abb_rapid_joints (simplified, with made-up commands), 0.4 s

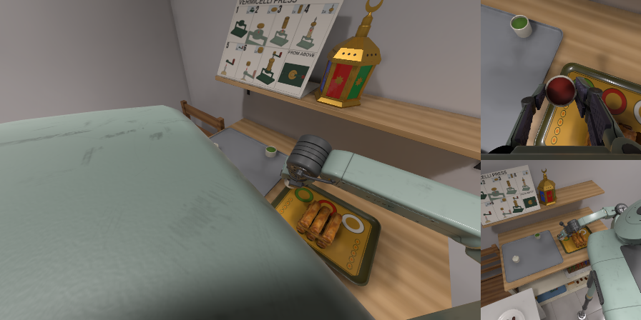R joints 29 103 -75 139 -101 81 77, 552 287 92, 42 33 -85, 60 -80 -1, 51. Torso joints 620. Base. Head 58 42. Camera 200 71 516, 39 63 -67, 85 -53 0
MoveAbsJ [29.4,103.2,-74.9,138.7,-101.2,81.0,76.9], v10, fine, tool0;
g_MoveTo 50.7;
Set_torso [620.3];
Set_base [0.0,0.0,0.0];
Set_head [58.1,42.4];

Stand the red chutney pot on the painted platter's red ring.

MoveAbsJ [45.2,99.8,-73.9,140.6,-101.0,80.3,69.8], v300, fine, tool0;
g_MoveTo 47.0;
Set_base [-0.2,0.1,0.0];
